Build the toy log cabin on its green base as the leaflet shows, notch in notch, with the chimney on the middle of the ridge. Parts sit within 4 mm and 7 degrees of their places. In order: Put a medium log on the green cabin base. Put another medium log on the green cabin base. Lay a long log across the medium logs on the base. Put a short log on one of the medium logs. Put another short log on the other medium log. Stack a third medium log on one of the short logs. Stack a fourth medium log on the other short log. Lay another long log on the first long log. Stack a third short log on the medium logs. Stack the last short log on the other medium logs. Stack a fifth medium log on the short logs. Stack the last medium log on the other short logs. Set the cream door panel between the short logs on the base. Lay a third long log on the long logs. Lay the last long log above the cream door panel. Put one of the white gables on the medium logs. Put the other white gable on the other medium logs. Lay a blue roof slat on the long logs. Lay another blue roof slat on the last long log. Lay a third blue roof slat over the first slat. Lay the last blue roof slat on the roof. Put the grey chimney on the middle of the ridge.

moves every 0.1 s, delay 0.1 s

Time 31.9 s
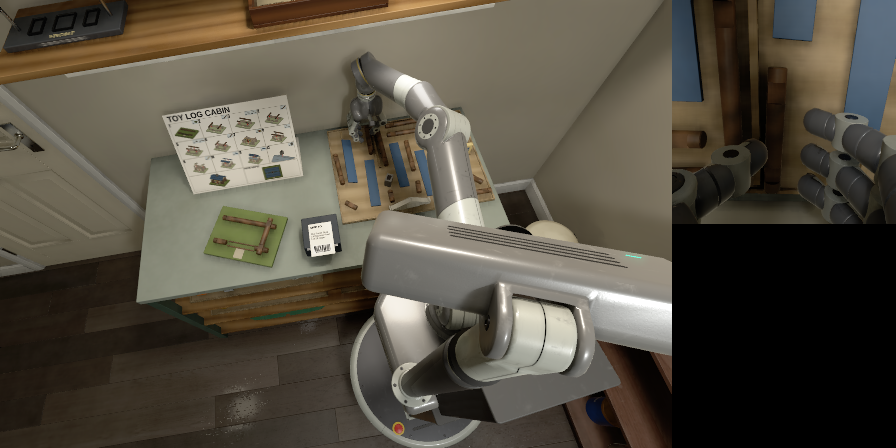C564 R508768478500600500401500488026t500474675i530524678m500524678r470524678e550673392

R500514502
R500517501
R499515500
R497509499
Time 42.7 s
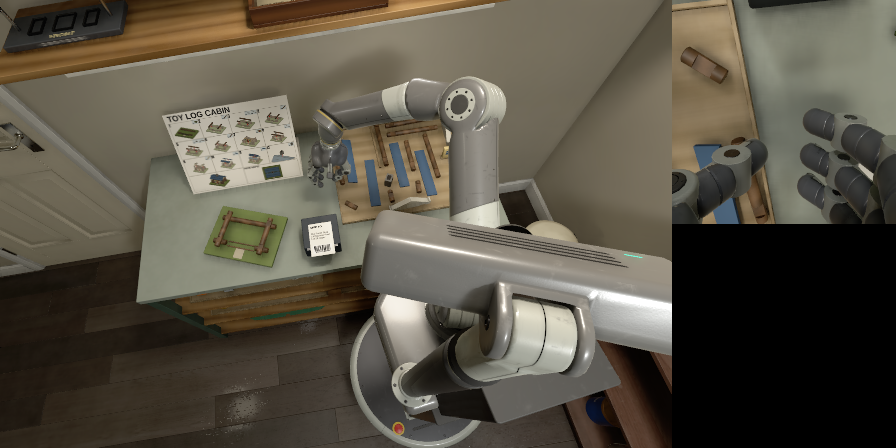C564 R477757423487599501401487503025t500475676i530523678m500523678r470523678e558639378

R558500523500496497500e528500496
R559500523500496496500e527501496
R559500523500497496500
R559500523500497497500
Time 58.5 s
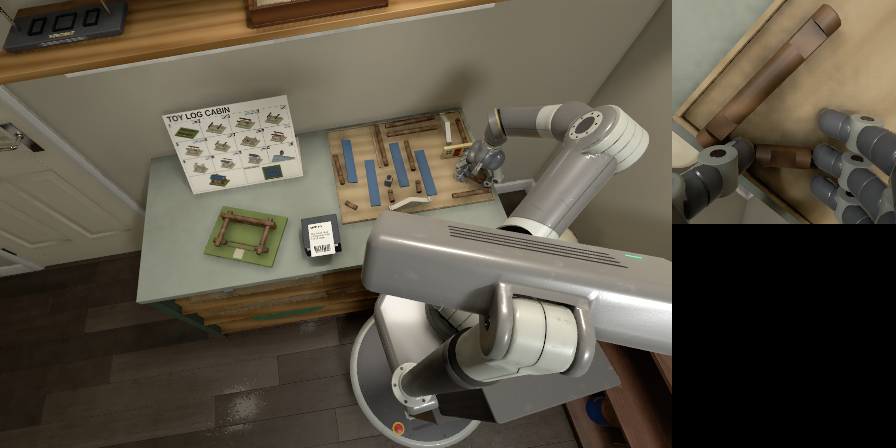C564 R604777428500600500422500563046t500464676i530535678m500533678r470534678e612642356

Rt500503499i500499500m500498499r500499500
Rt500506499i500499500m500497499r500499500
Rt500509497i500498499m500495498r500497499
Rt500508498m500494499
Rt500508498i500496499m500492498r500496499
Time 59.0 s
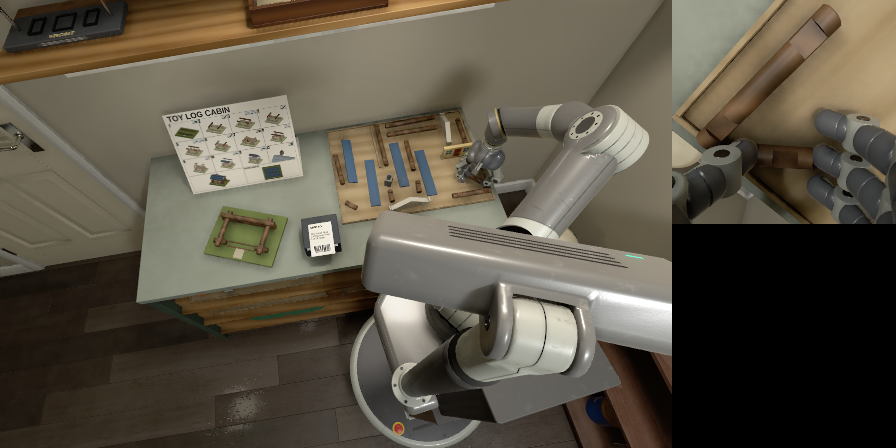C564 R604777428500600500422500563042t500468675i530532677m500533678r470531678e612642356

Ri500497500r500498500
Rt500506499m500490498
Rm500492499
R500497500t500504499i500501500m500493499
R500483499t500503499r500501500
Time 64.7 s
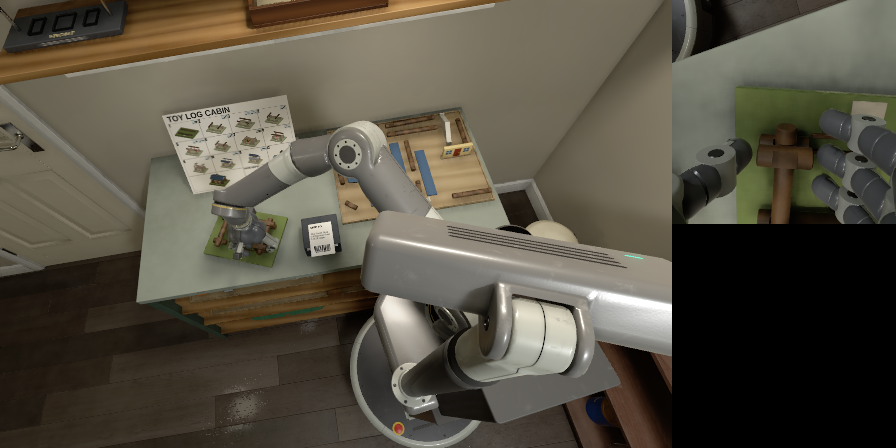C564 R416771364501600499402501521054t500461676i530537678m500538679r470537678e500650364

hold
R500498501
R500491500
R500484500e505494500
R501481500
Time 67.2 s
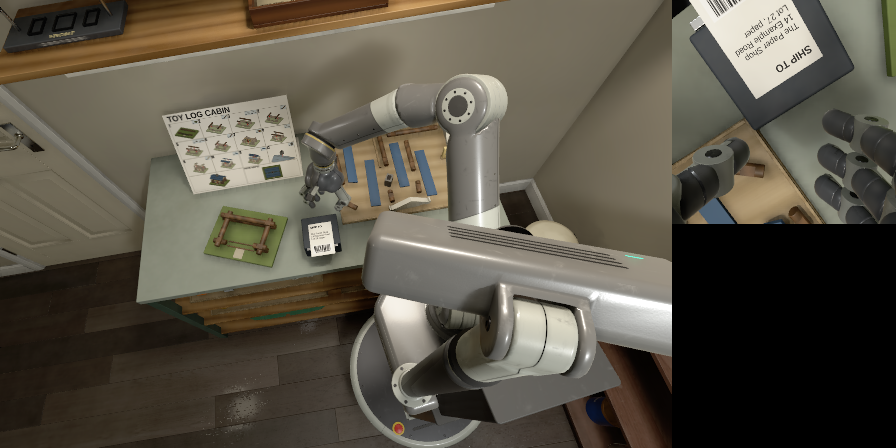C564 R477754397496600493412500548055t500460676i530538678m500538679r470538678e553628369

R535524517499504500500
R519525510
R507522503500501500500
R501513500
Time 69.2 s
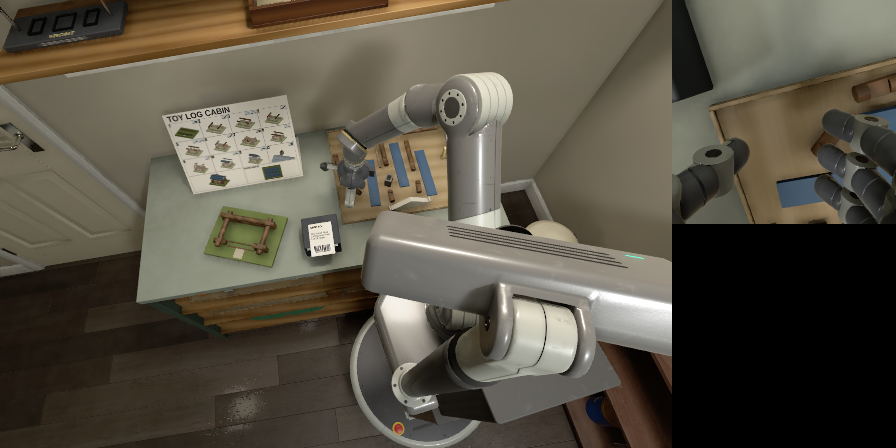C564 R494765409493600501523501597055t500460676i530538678m500538679r470538678e550624365

R500499503500537499500t500504499i500498500m500497499r500498500e485496494
R500499503500536499500t500502500m500498500r500497500
R501500503499536499500t500504499m500498499r500498500
R500500502499537499500t500501500
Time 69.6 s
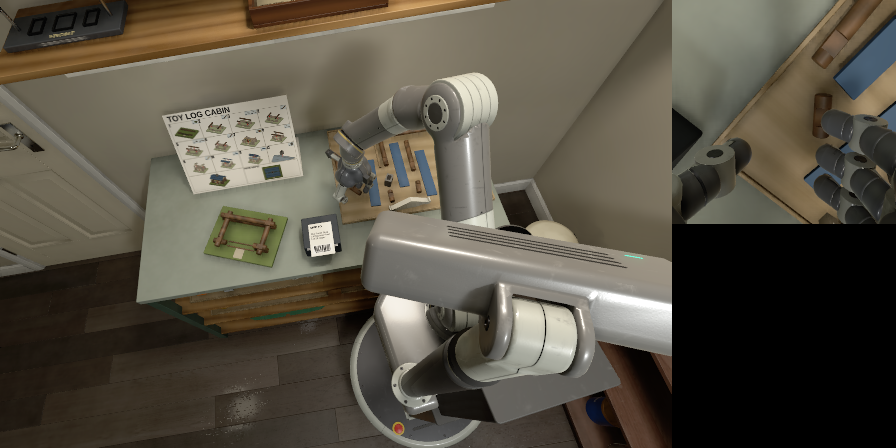C564 R494765411496600503567500574052t500461676i530538678m500536678r470538678e543622362

R500500503499537499500t500499500i500499500
R501500504499537499500t500499500m500501500
R501500504499537500500e490501498
R501500503499536500500e491501498
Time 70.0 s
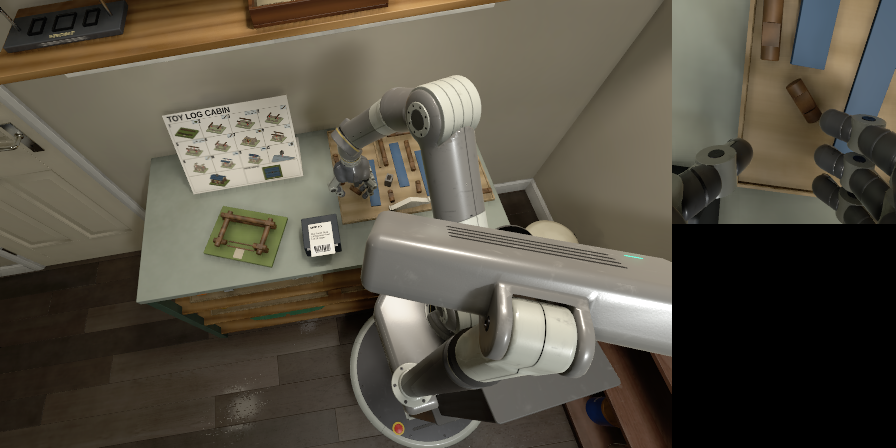C564 R494765412500600502598500518049t500462676i530536678m500535677r470536678e535622360

R501500503499536500500
R500500504499535500500
R501500504499531500500
R501501504500526500500
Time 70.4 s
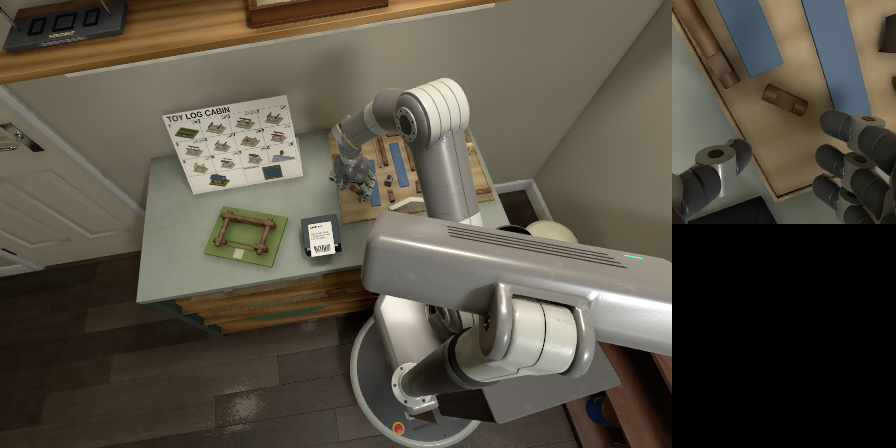C564 R495765414500600501595500468050t500462676i530536678m500536678r470536678e531622359

R501504505500516500500
R502508506500506500500e500506507
R501506505e502505506
R501502502500500500500e501502502
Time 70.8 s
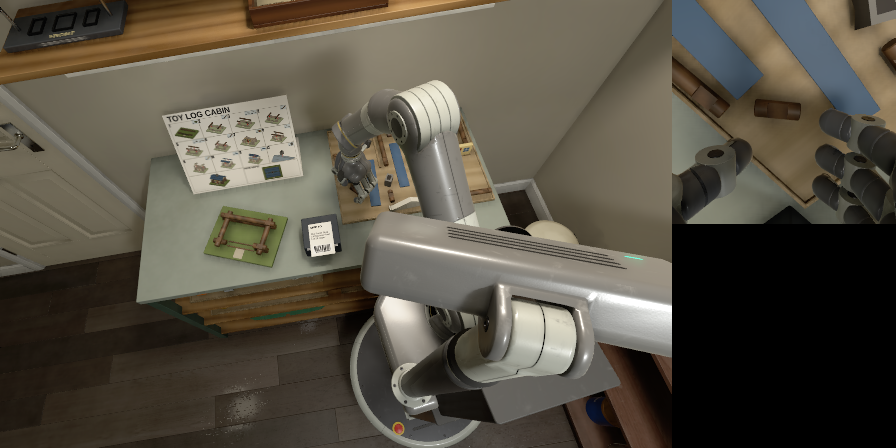C564 R495767416500600500579500439050t500462676i530536678m500536678r470536678e529624360

hold
hold
R501498503500493500500
R501497504500485500500
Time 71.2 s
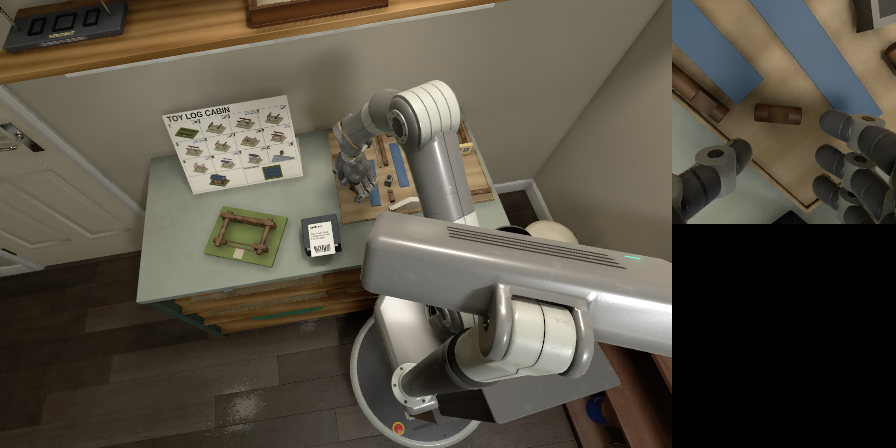C564 R495767417500600500579500439050t500462676i530536678m500536678r470536678e529625360

R501498503500475500500
R501499501500467500500
R501500501500464500500
R500500501500464500500e515502507
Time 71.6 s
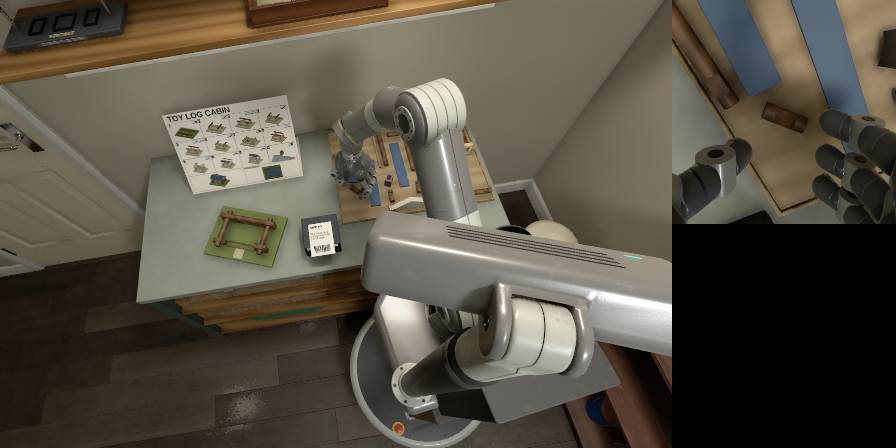C564 R496767418500600500596500471050t500462676i530536678m500536678r470536678e532625362

R500500501500464500500
R501500501500464501500
R500500500500464501500
R500500500500463500500
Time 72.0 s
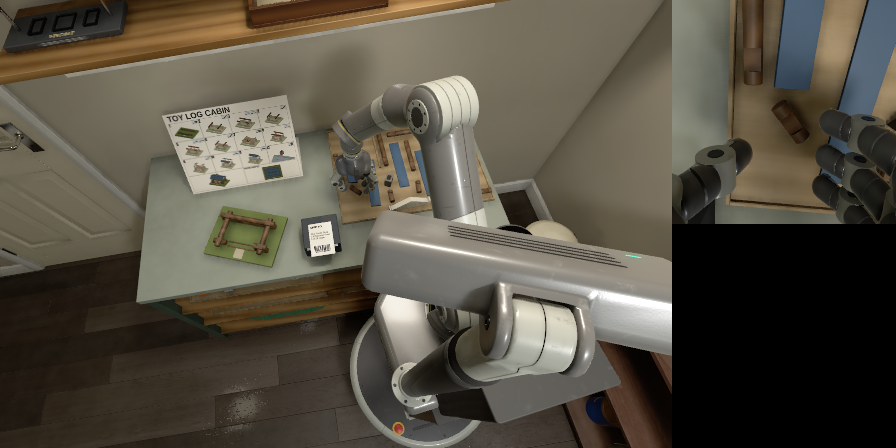C564 R496767418500600500596500528050t500462676i530536678m500536678r470536678e538626365

R501500500500463500500
R501500501499464500500
R500500501499464500500e513505507
R500500501500464500500
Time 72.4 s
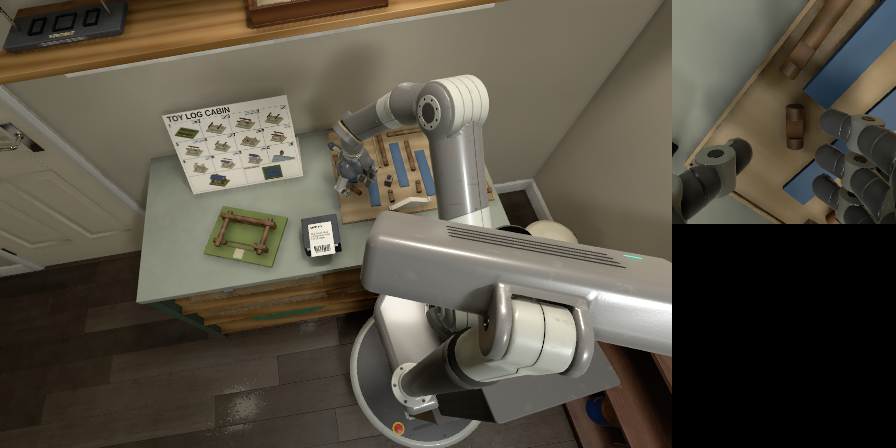C564 R496767419500600500566500576050t500462676i530536678m500536678r470536678e543627367

R500500500500464500500
R500500500500464500500
R501500501500464500500e514506506
R501500501500463500500
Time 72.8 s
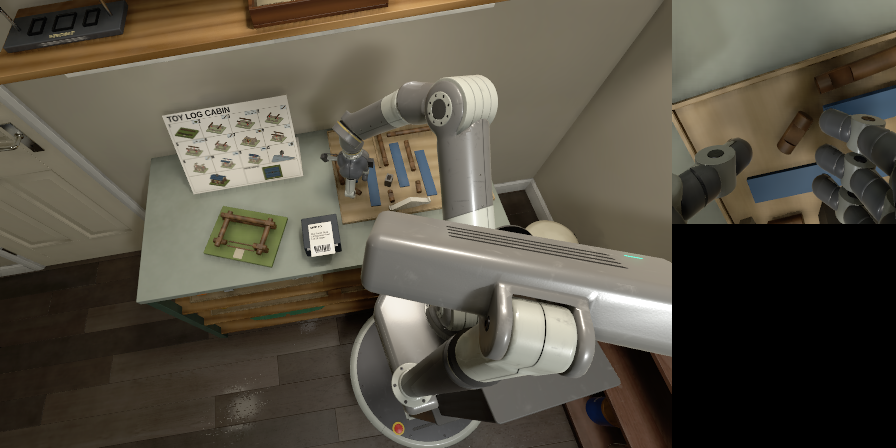C564 R496767419500600500514500599050t500462676i530536678m500536678r470536678e547629370

R500500500500463500500
R499500500500464500500
R500500501499464500500
R501500501499464500500
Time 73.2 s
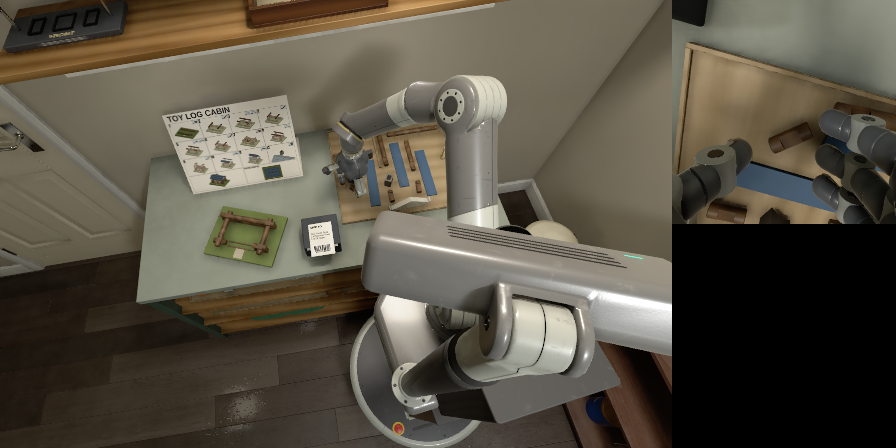C564 R496767419500600500458500591050t500462676i530536678m500536678r470536678e553631372

R501500501500464500500
R500499500500463500500e512506505
R500500500500463500500
R501501501500464500500
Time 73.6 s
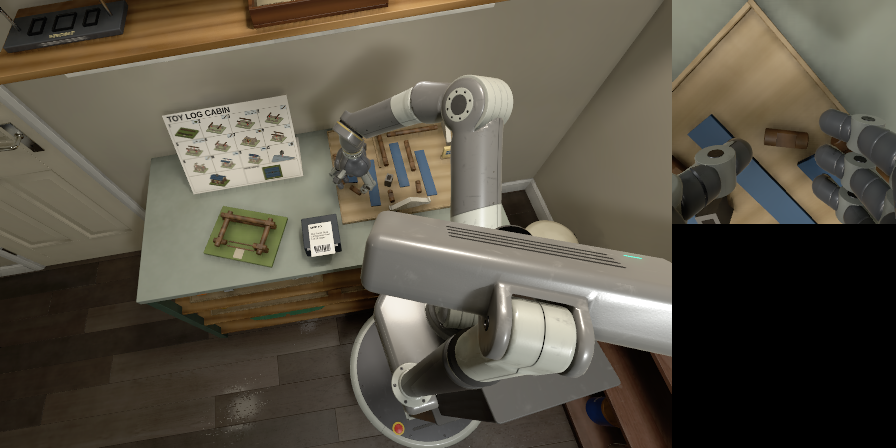C564 R496767419500600500420500560050t500462676i530536678m500536678r470536678e557634374

R500500501500464500500
R499499501500464500500
R501500500500464500500
R501500501500464500500e510507504
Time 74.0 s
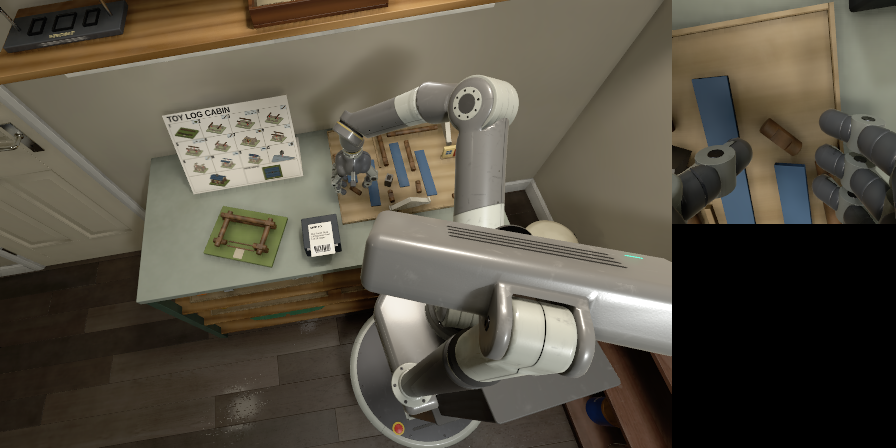C564 R496766420500600500400500499050t500462676i530536678m500536678r470536678e560636376

R500500501500464500500
R500500501500465500500
R500500501500468500500
R500500501500474500500t500504500i500496500m500497500r500496500
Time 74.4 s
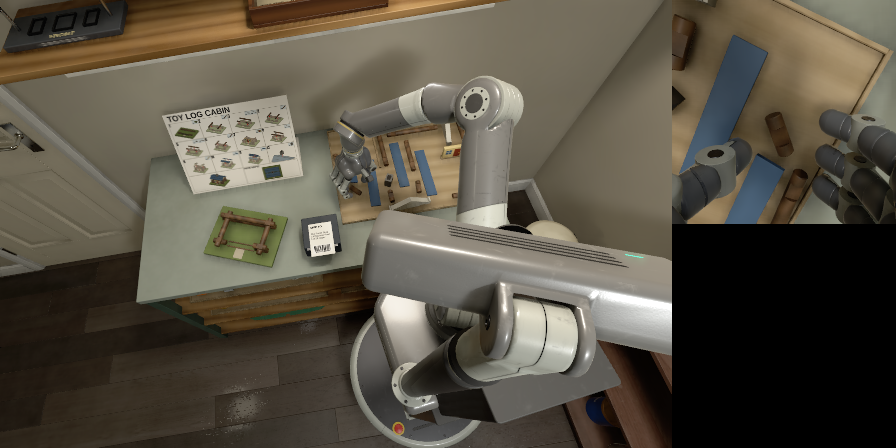C564 R496767420500600500416500446050t500462676i530536678m500536678r470536678e564639377

R501502502500483500500t500512500i500488500m500489500r500488500
R502504503500490500500i500488500r500488500
Rt500501500i500499500m500500501r500499500
R500501501500499500500t500504499i500498499m500498500r500498499
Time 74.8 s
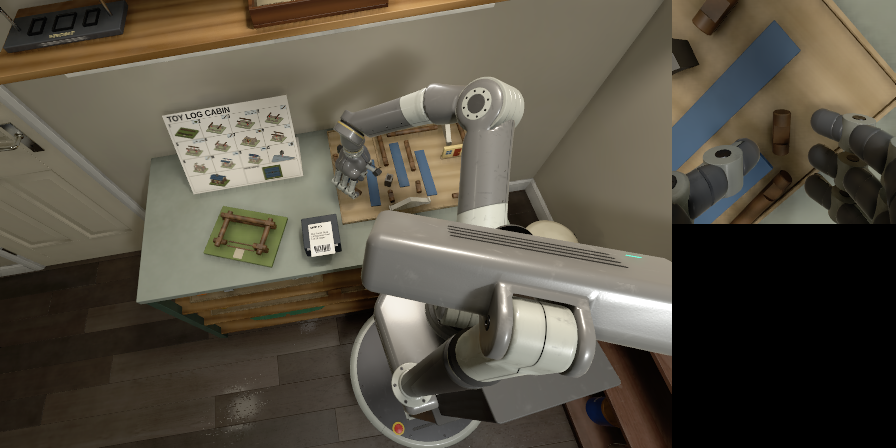C564 R497767421500600500435500424035t500470676i530527678m500528678r470528678e565641378

Rt500501500i500499500m500501500r500499500
Rt500505499i500496499m500497499r500496499
Rt500507498i500495499m500496499r500495499
Rt500509498i500495499m500495499r500495499
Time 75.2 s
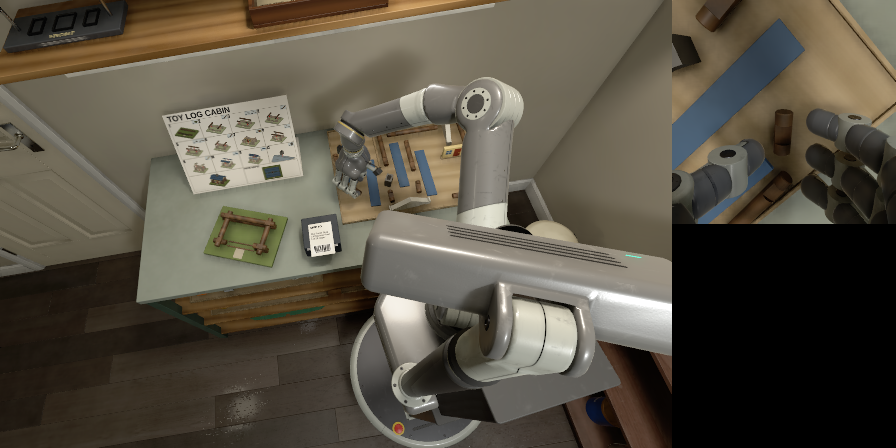C564 R497768421500600500436500423033t500472675i530526678m500528678r470526678e565641379

Rt500500501i500499501m500498501r500499501
Rt500499501i500501501m500501501r500501501
Rt500496502m500499501
Rm500499500
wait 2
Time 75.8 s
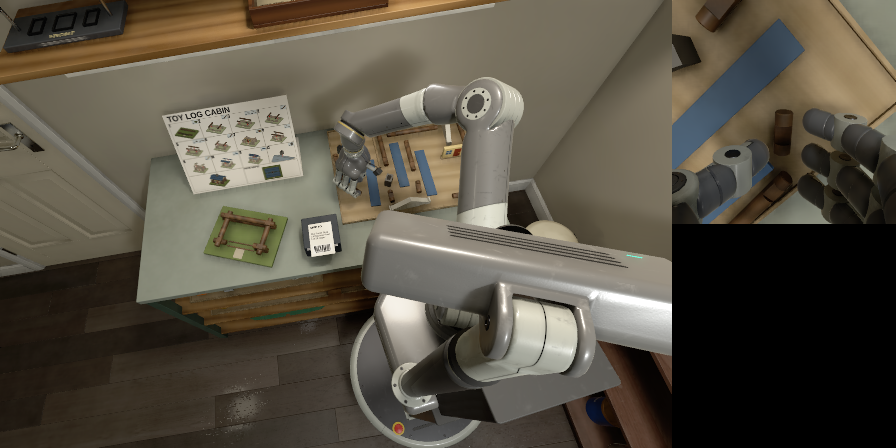C564 R497768421500600500436500423026t500475676i530523678m500524678r470524678e565641379

R501510500
R501520500500501500500
R500523501e499515509
R499520500
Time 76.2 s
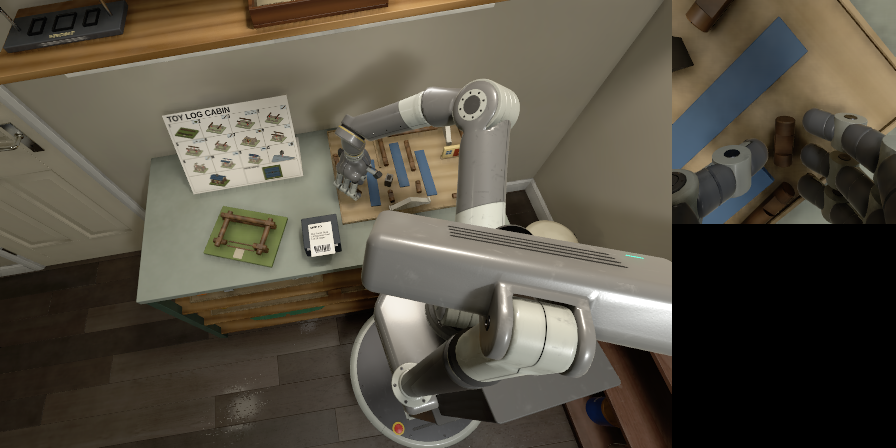C564 R497773421500600500435500424026t500475676i530523678m500524678r470524678e564644380

R500511500
hold
hold
Rt500504500i500496500m500496500r500496500
Rt500505500m500495500
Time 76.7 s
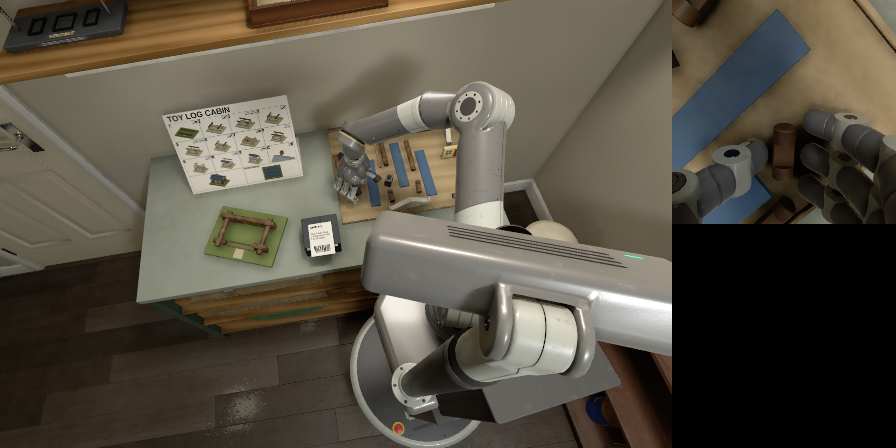C564 R497778421500600500435500424026t500475676i530523678m500524678r470524678e564647382

Rt500505500i500496500m500495500r500495500
Rt500504500i500496500m500495500r500495500
Rt500503499i500499500m500499500r500499500
Rt500506498i500497499m500497499r500497499
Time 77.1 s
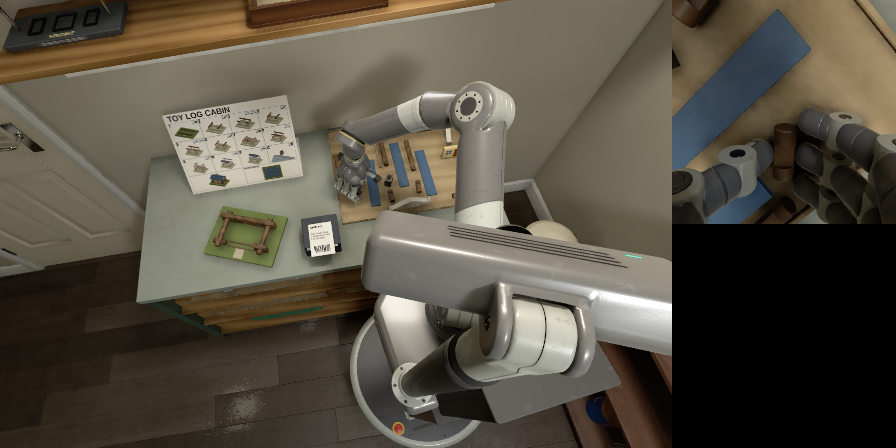C564 R497778421500600500435500424017t500479676i530519678m500519678r470519678e564647382

Rt500509496i500496498m500495498r500496498
Rt500508497i500496499
Ri500496499m500494498r500497499
hold
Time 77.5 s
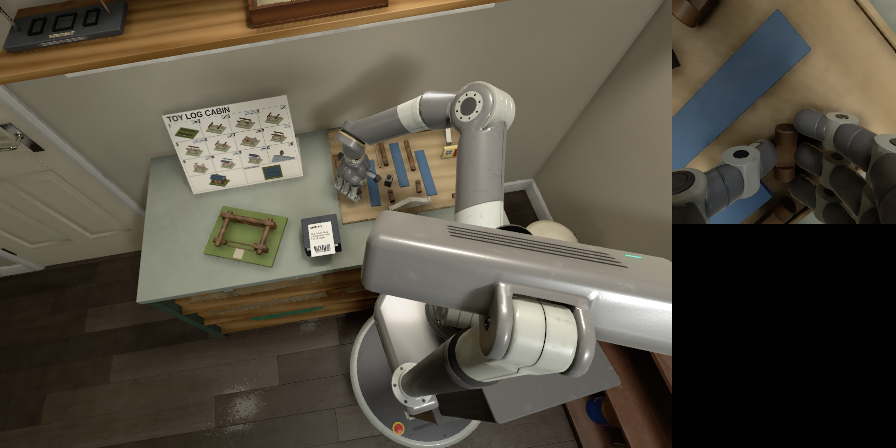C564 R497778421500600500435500424012t500483675i530516677m500518678r470516677e564647382

hold
R500490498
R501480495
R503482486
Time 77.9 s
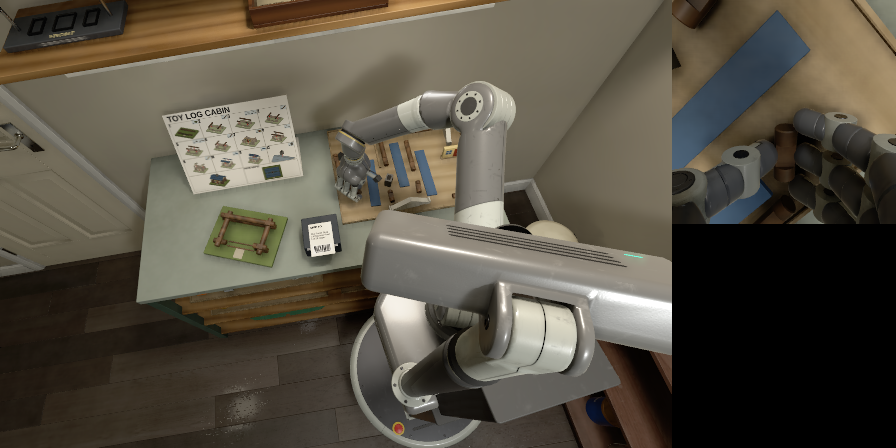C564 R497776421500600500435500424012t500483675i530516677m500518678r470516677e564646382

R505491479
R504499482
R502503489
R501504494
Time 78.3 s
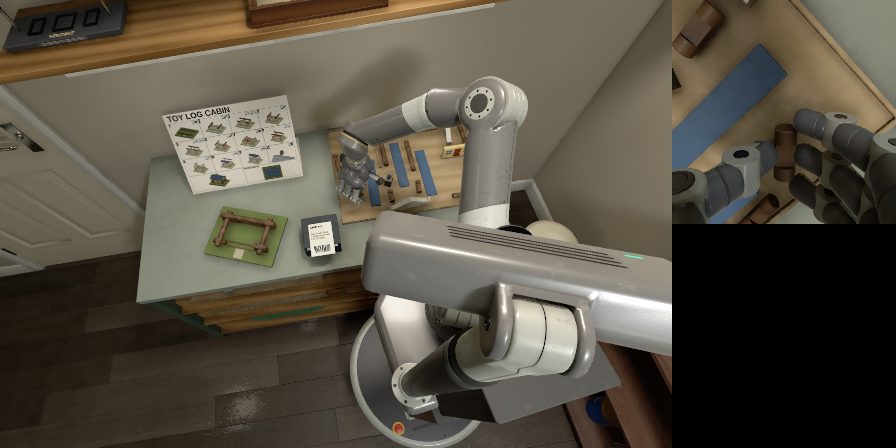C564 R499771415500600501435500424012t500483675i530516677m500518678r470516677e566640378

hold
hold
hold
R500509501500501500500
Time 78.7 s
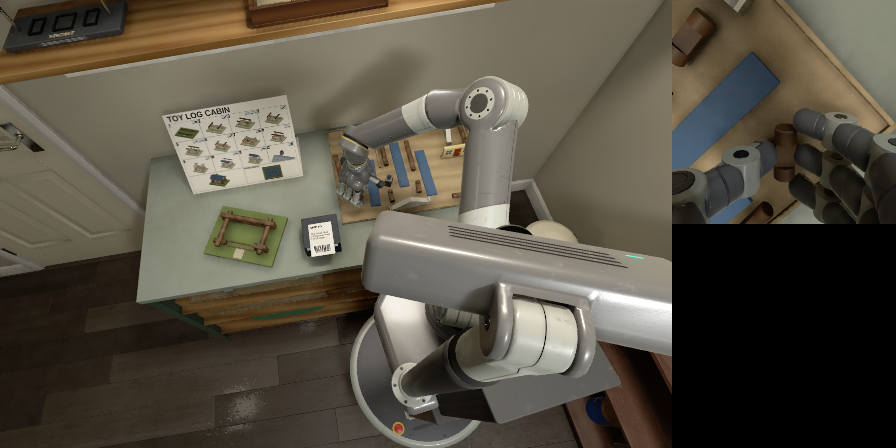C564 R499772413500600500435500424012t500483675i530516677m500518678r470516677e566640377

R501516501500502500500
R501514501
R500506500
R500502500e503503501
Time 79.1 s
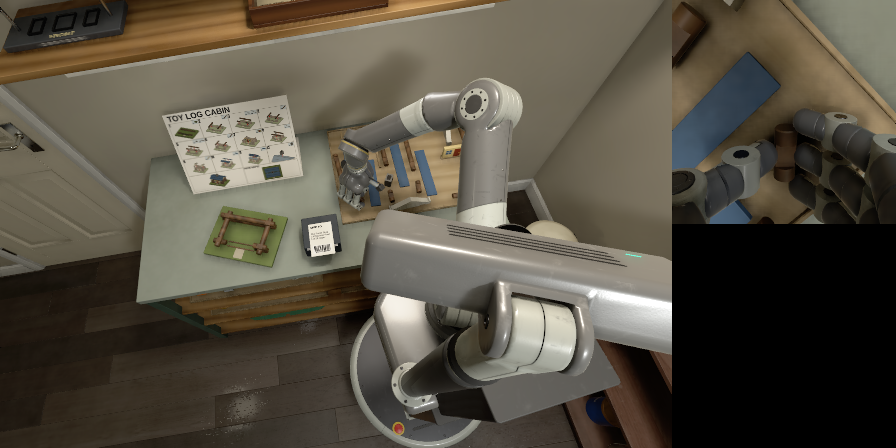C564 R499777413500600500434500425012t500483675i530516677m500518678r470516677e565643379

hold
hold
hold
Rt500504499i500498499m500495498r500499500
Rt500501500i500499500m500498500
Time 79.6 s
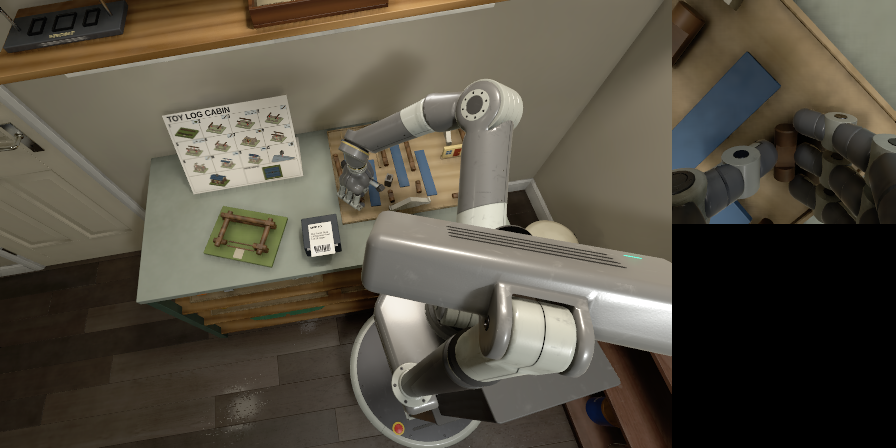C564 R499778413500600500434500425012t500483675i530516677m500518678r470516677e566643380

Rt500499500i500501500m500501500r500501500
Rt500498500i500503500m500503500r500502500
Rt500497500i500504500m500504500r500504500
Rt500496500i500505500m500505500r500505500
